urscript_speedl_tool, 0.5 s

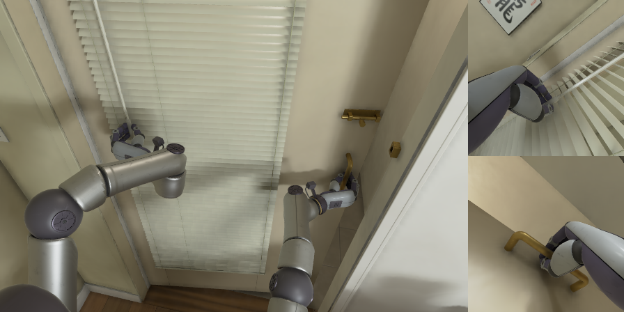R 390 774 733, 39 1 92, 92 -1 -39, 0, tips 16 46 134, 23 58 137, 6 54 138, -12 53 134. L -309 584 744, -15 0 99, 99 0 15, 7, tips 17 -41 136, 24 -63 137, 5 -64 137, -13 -64 134. Camera 1776, 1 68 73, 100 -1 0

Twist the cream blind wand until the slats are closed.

speedl(in_tool([0.000, 0.000, 0.000, 0.00, 0.00, 0.00]), a=5) # right
rq_move(255) # right
set_thumb([0.009, 0.059, -0.027]) # right
set_index([-0.002, -0.035, -0.016]) # right
set_middle([0.000, -0.016, -0.010]) # right
set_ring([0.001, 0.008, 0.000]) # right
speedl(in_tool([0.000, -0.004, 0.001, -0.71, 0.00, 0.00]), a=5) # left
rq_move(255) # left
set_thumb([-0.002, 0.010, 0.006]) # left
set_index([0.000, -0.006, 0.003]) # left
set_middle([0.000, 0.000, 0.000]) # left
set_ring([0.000, 0.000, 0.000]) # left
